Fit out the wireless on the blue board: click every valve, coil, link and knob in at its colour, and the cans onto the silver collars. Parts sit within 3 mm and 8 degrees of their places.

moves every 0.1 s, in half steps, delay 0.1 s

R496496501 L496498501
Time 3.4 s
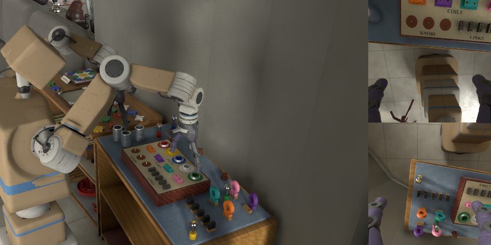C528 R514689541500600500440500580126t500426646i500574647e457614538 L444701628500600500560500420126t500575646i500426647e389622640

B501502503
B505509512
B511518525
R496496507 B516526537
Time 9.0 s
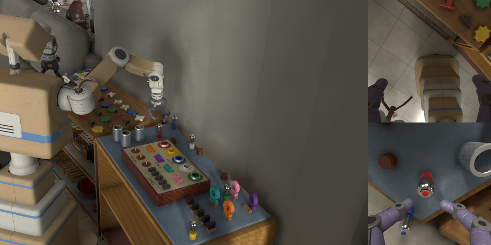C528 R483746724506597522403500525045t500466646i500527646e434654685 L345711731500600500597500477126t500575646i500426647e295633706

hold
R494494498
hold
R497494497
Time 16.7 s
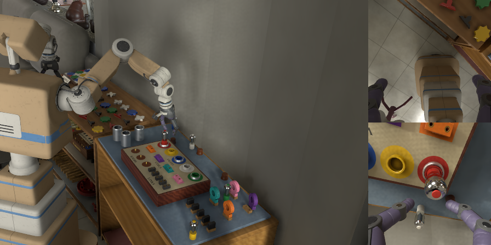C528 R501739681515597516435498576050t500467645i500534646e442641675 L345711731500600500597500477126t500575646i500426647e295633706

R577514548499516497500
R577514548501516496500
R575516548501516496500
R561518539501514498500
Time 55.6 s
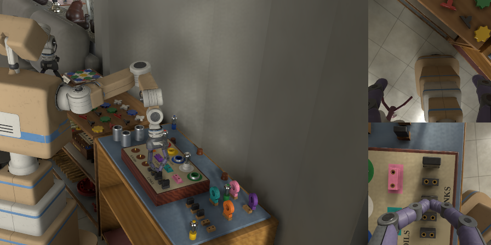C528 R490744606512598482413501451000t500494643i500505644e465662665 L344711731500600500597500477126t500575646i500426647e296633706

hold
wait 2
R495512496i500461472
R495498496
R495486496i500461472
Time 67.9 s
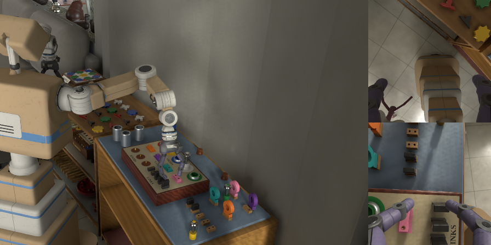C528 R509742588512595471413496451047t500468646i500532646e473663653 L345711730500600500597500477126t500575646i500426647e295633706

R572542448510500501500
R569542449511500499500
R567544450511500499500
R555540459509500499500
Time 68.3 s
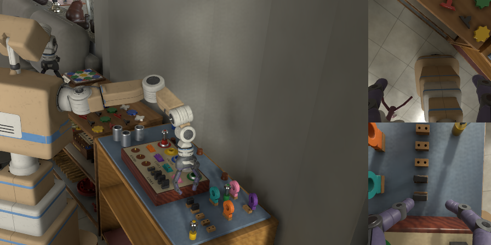C528 R524752577509597478413497452047t500468646i500532646e481667629 L345711731500600500597500477126t500575646i500426647e295633706

R541530471507500498500
R521516486
R506502496
hold
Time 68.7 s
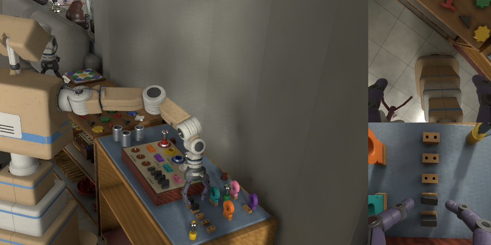C528 R530757573509598481413499452047t500468646i500532646e482670618 L345711731500600500597500477126t500575646i500426647e295633706

R498496499501500498500
hold
hold
hold
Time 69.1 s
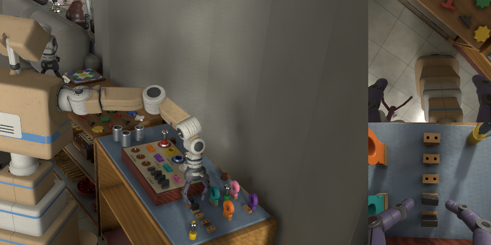C528 R530757573510598482412500452047t500468646i500532646e482670618 L345711731500600500597500477126t500575646i500426647e295633706

R499498497
hold
hold
hold
R496510501500504500500t500504500i500496500
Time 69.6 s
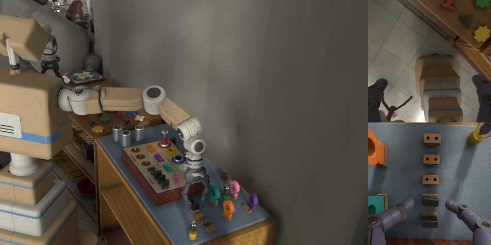C528 R530757573510598482413500452047t500468646i500532646e482670618 L345711731500600500597500477126t500575646i500426647e295633706

R494524500500510500500
R494526500t500504500i500496500
R496518499t500504500i500496500
Rt500504500i500496500
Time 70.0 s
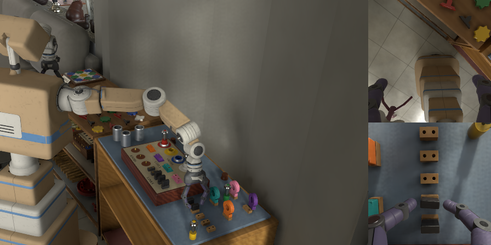C528 R529763573509598481410500455038t500473646i500528646e482672617 L345711731500600500597500477126t500575646i500426647e295633706

Rt500504500i500496500
Rt500504500i500496500
Rt500504500i500496500
Rt500504500i500496500
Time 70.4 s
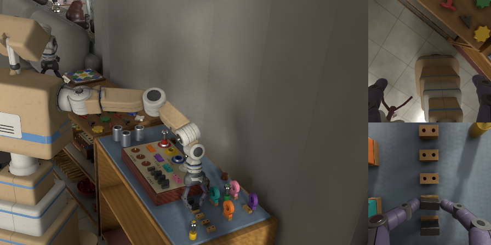C528 R529763573509598481410500455029t500477646i500523646e482672617 L345711731500600500597500477126t500575646i500426647e295633706

Rt500499500i500501500
Rt500510497i500484495
Rt500521491i500468486
Rt500529485i500459476
Ri500460477
R496494499t500529485i500459476
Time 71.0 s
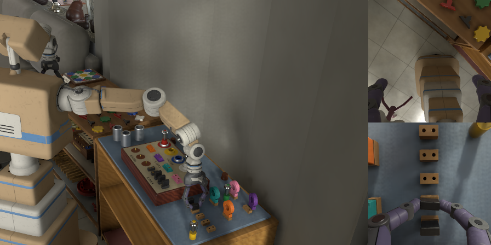C528 R529763573509598481410500455023t500480645i500520646e482672617 L345711731500600500597500477126t500575646i500426647e295633706

R496478499i500459477
R496458501
R490434505
R480418515502498501500
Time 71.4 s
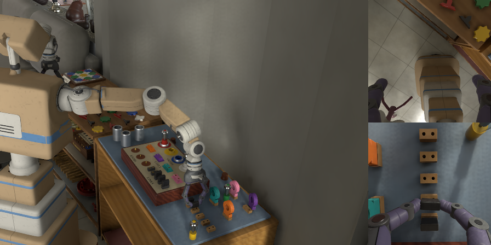C528 R529757573509598481410500455023t500481645i500520646e482669620 L345711731500600500597500477126t500575646i500426647e295633706

R459420535
R438430554500498500500
R427448562500498500500e472460598
R419460566501496503500e464458591
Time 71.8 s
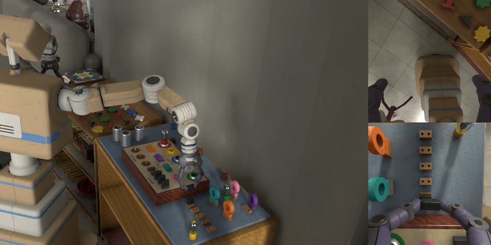C528 R521742581510598481411501454023t500481645i500520646e480663633 L345711731500600500597500477126t500575646i500426647e295633706

R416466569e458466589
R416470569501498503500e449464584
R414478571501498503500e442466582
R416486569
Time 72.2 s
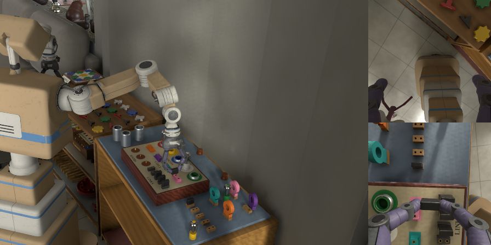C528 R502734598511598482412502452023t500481645i500520646e467652658 L345711731500600500597500477126t500575646i500426647e295633706

R422504565501498504500
R431524555501496504500
R452538537
R476538515
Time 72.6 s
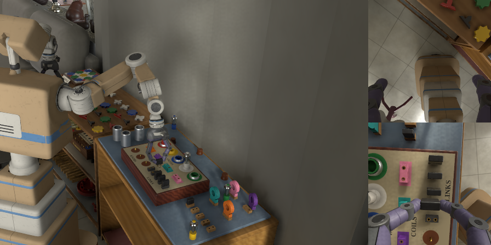C528 R489736611511598483413501451023t500481645i500520646e459653669 L345711731500600500597500477126t500575646i500426647e295633706

R491524503
R496506499500500500500
R496498499
hold
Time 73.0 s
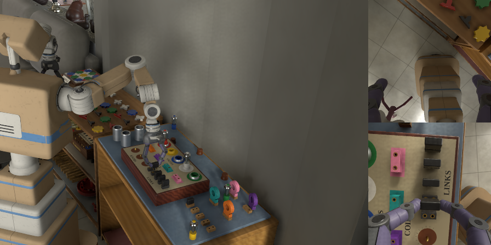C528 R486742613510598483413500450023t500481645i500520646e458657671 L345711731500600500597500477126t500575646i500426647e295633706

hold
R498504499
R496514501
R496520501
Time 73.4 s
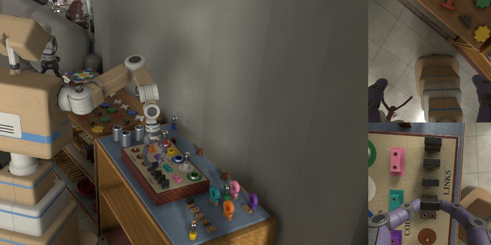C528 R486742613510598483413500450023t500481645i500520646e458658671 L345711731500600500597500477126t500575646i500426647e295633706

R497520501
R498512499
hold
hold
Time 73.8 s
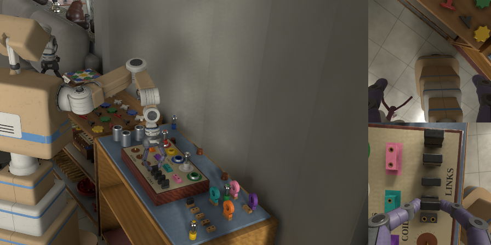C528 R486747614510598483413500450023t500481645i500520646e459661672 L345711731500600500597500477126t500575646i500426647e295633706

hold
R499508497
R499520497
R499522497
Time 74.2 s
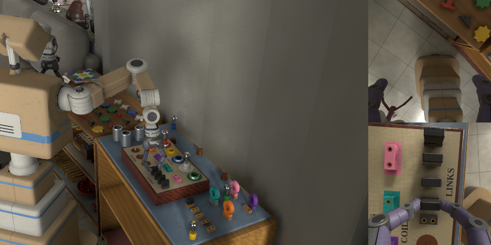C528 R486748613510598482413500450023t500481644i500520645e459662671 L345711731500600500597500477126t500575646i500426647e295633706

R497528497
R497528497500500500500
hold
hold
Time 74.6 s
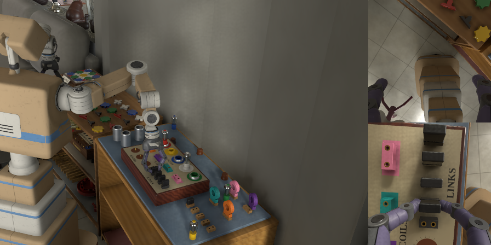C528 R486750613511598482413501450023t500481644i500520645e459664672 L345711731500600500597500477126t500575646i500426647e296633706

R498506499
R498496499
R498494499
R498494499
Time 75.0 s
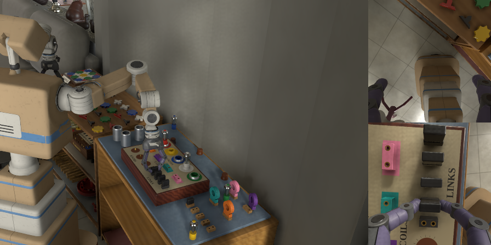C528 R486750613511598482413500450023t500480644i500520645e459663672 L345711731500600500597500477126t500575646i500426647e296633706

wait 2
R496496499t500515494i500477491
R498498499t500501500i500499500
R498494499t500498500i500502500
R499488497t500496500i500504500
R502468494t500491500i500508500
